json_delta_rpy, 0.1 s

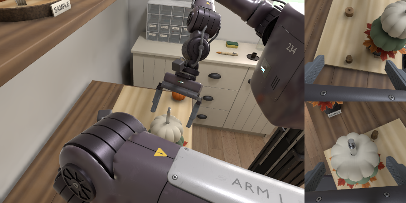R 410 90 247, 23 52 -82, 92 -40 0, 110. L 530 256 250, 1 -65 -76, -100 -3 0, 110. Camera 445 497 649, 5 -75 -66, -99 -11 5

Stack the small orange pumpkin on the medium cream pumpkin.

{"right": {"position": {"x": -3.9, "y": -19.4, "z": 0.0}, "rotation": {"roll": 0.0, "pitch": 0.0, "yaw": 1.4}, "grip": 0.88}}
